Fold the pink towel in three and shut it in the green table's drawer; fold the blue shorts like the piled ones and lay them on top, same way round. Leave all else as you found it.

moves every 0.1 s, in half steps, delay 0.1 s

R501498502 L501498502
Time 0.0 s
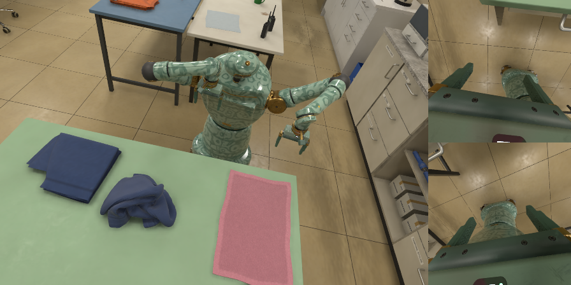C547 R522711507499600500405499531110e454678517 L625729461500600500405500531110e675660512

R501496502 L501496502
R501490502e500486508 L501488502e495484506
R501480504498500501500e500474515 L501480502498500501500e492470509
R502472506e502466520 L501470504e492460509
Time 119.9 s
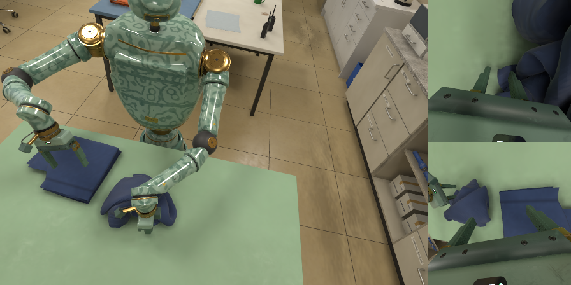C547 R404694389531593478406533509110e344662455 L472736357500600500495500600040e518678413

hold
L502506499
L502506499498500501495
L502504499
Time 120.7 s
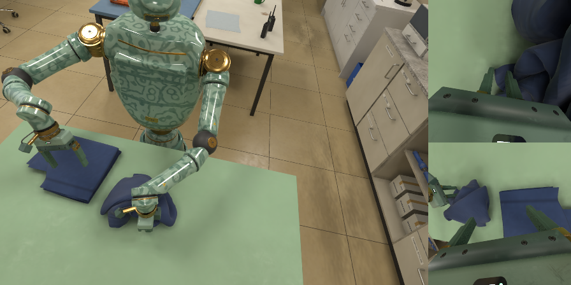C547 R404694389531593478406533509110e344662455 L472736357500600501496499600025e518678413

L502506501
L502506501499500498500
L502504499499500498495
hold
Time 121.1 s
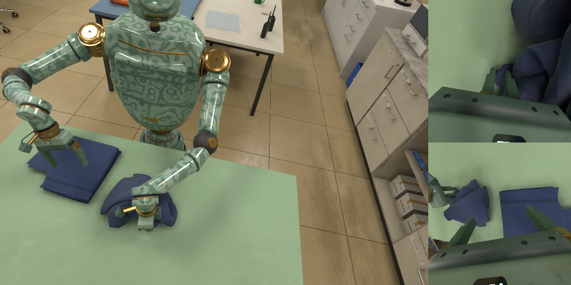C547 R404694389531593478406533509110e344662455 L472736357500600500495500600018e518678413

hold
hold
L502506501500500500495
hold
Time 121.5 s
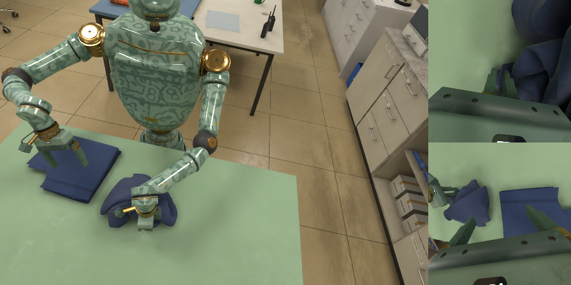C547 R404694389531593478406533509110e344662455 L472736357500600500495500600009e518678413

L502504499
hold
L502504501500500500497
hold
hold
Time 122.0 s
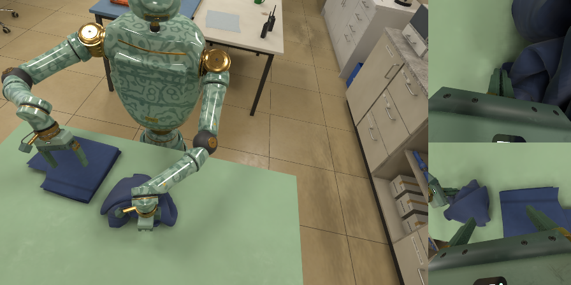C547 R404694389531593478406533509110e344662455 L472736357500600500495500600004e518678413

L501506502
hold
hold
hold
L502504501
hold
hold
hold
hold
L501506502
hold
hold
hold
L502504501
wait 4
L501506502
hold
hold
hold
L502504501
hold
hold
hold
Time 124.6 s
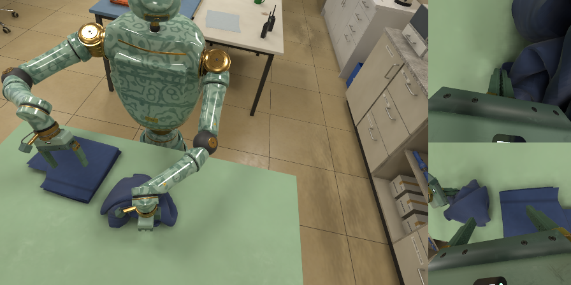C547 R404694389531593478406533509110e344662455 L472736357500600500495500600004e518678413

L501506502
hold
hold
hold
hold
L502504501
hold
hold
hold
L501506502
hold
hold
hold
hold
L502504501
hold
hold
L501506502
hold
hold
hold
L502504501
hold
hold
hold
hold
L501506502
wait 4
L507486496498502507500
L514472492496504516500
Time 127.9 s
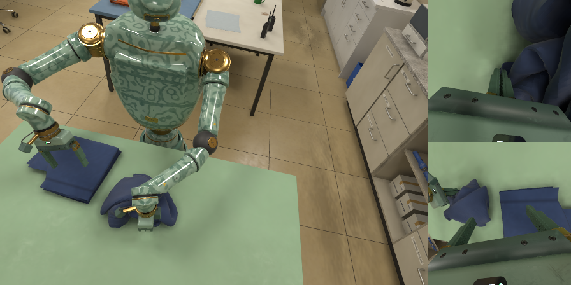C547 R404694389531593478406533509110e344662455 L472736357500600500495500600004e518678413

L517464489497504520500
L516460491497504520500
L518454499495506518500
L521450508494506516500
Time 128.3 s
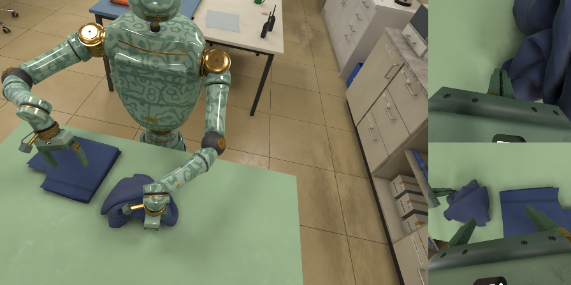C547 R404694389531593478406533509110e344662455 L476728355487599498498502600004e527678414

L524448512496506516500
L522448512496506516500
L522450512494506516500
L522450512495508518500
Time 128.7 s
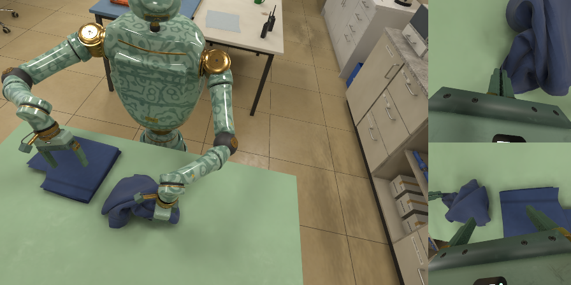C547 R404694389531593478406533509110e344662455 L481717357475597494502506600004e539679415

L522450512497508518500
L522448510496506516500
L522448512496506516500
L521448515496506516500
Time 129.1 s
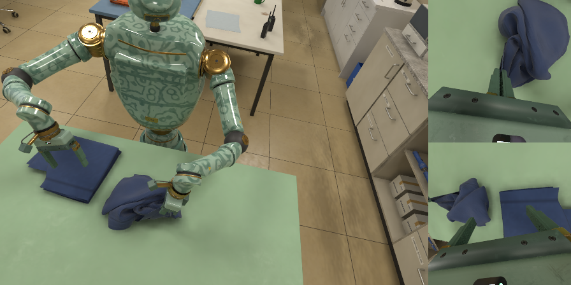C547 R404694389531593478406533509110e344662455 L486707359463593492506511599004e548678418

L520448519497506518500
L518448524497506518500
L518448526499506517500
L518446526499506517500
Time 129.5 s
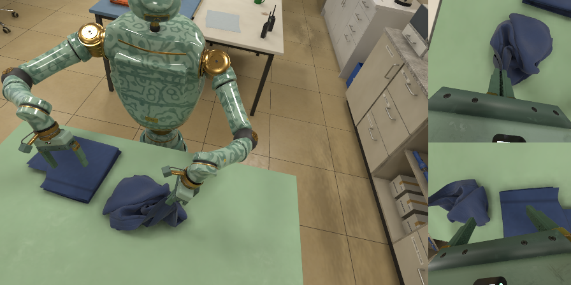C547 R404694389531593478406533509110e344662455 L490695363452587491509515598004e557676421

L516446527499506517500e530494516
L517446528498506515500e527494515
L517446528498508515500
L517446528499508517500
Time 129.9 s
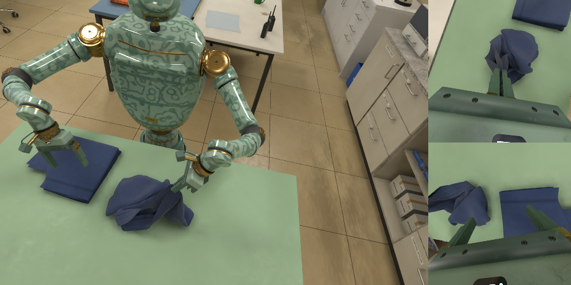C547 R404694389531593478406533509110e344662455 L494684369441580492511518598004e564674424

L518448526497506518500
L518448526497506518500
L517446528499506517500
L517446528499506517500
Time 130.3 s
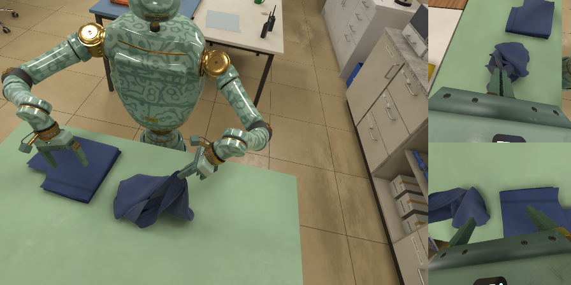C547 R404694389531593478406533509110e344662455 L498673375431572493513522597004e571672428

L518446526496506516500
L516450525498506515500e516494512
L509468518499506511500
L504488507
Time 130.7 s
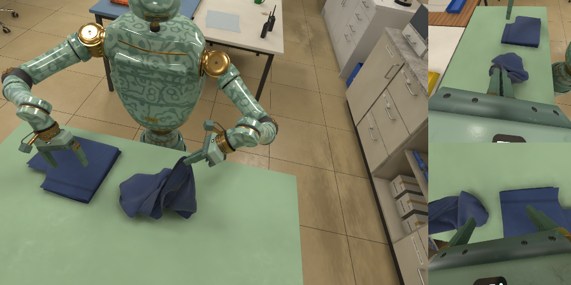C547 R404694389531593478406533509110e344662455 L501661380423564495515525596004e576669432

hold
hold
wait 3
R501494502 L501494502e503490503
R501484502e499476502 L501484502e510472505
